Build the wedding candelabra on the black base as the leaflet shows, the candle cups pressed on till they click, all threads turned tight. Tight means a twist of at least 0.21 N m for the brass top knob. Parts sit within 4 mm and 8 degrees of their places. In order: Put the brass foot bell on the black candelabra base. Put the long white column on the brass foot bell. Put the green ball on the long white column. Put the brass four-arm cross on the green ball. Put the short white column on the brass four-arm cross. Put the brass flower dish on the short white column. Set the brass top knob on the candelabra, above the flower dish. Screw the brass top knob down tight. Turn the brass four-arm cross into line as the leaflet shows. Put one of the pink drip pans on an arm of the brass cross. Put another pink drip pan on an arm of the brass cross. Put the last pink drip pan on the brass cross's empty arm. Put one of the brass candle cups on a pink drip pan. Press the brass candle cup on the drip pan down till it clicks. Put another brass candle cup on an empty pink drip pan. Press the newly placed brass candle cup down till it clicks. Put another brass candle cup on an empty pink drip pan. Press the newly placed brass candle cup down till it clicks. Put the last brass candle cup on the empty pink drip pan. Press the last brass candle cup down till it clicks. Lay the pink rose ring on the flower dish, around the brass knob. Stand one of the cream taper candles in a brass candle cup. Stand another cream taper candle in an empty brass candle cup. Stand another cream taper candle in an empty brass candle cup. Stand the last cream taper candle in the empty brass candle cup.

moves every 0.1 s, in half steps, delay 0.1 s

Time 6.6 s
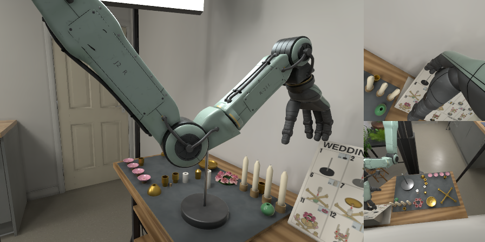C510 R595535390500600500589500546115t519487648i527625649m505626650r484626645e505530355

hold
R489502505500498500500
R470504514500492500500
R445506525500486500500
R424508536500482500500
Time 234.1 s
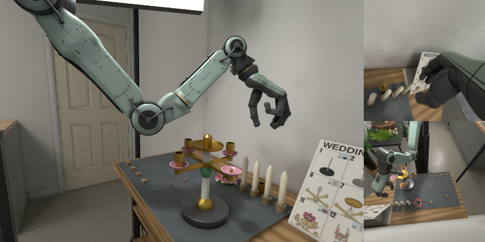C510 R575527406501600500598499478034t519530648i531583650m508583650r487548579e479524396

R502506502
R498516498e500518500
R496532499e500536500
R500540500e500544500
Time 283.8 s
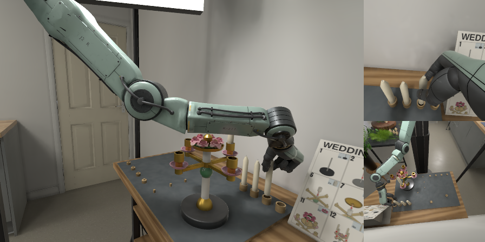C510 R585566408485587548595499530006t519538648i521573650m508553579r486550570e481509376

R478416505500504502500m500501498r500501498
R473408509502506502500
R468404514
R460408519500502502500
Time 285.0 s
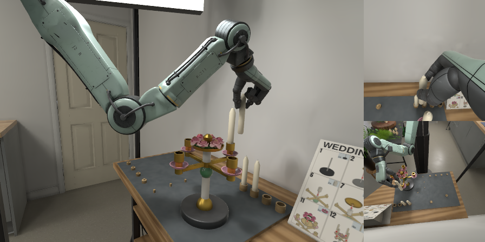C510 R557513418491587549598499520006t519538648i521573650m508554576r486551567e467520381

R397508495500502502500
R396516493500504502500
R396518493500504502500
R398518493500502502500
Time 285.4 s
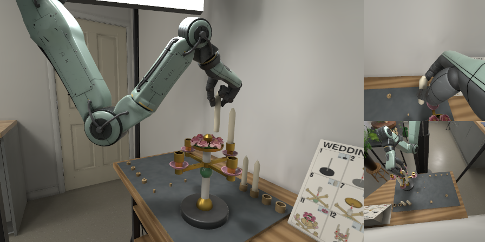C510 R534513417493587550599499516006t519538648i521573650m508554576r486551567e450529381

R406516494500502502500
R427514495501502504500
R453510496
R482506498
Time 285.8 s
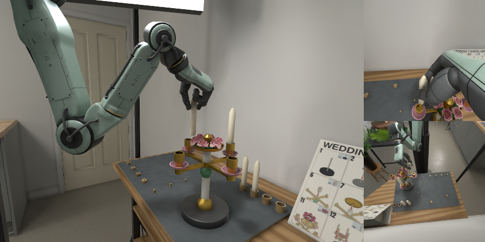C510 R514516416495587550599499513006t519538648i521573650m508554576r486551567e433535381

R498502500
hold
R500500500500500500500
hold
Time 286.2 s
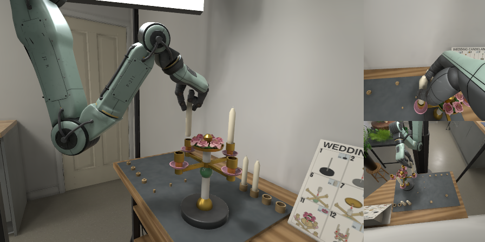C510 R511516416493586550599500513006t519538648i521573650m508554576r486551567e430535381

hold
R502512500
R504526501
R502530502
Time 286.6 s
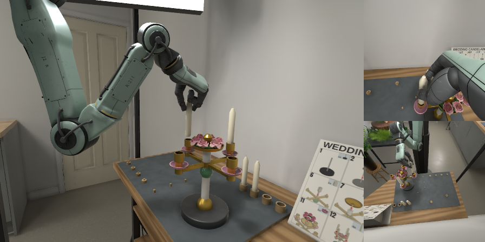C510 R511517416494586550599500513006t519538648i521573650m508554576r486551567e429535381

R500528500
R498528500
R500524500
R500516500
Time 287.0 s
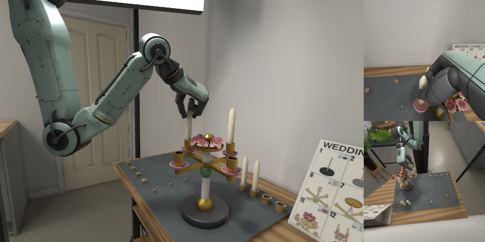C510 R512524416493586550599500513006t519538648i521573650m508554576r486551567e424536382

hold
hold
R500502500t501505499i501495499
R500500500t499500500i500499500
Rt500499500i500501500
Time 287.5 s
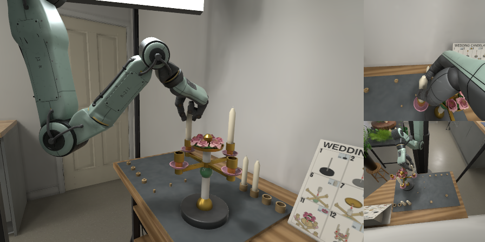C510 R512526416494586550599500513007t520538648i521574650m508554576r486551567e422536382

hold
Rt500499500i500501500
Ri500501500
Rt500495500i499506500m500500501r500500501
Rt500495500m500500502r500498506
Rm500498508
Rt500499500m500499505r500499506
